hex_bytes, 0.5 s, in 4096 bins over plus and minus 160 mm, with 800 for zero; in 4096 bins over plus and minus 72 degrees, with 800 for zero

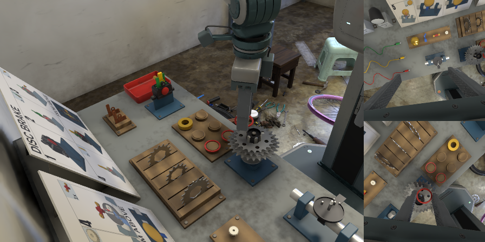R 105 443 508, -1 100 1, 30 -1 95, 42. L 254 267 235, 0 100 0, -50 0 87, 128. Base. Camera 1430, -5 66 75, 100 8 0

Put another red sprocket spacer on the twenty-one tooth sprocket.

7557B888E7FC802813BDF8028057FF800800800000800800800
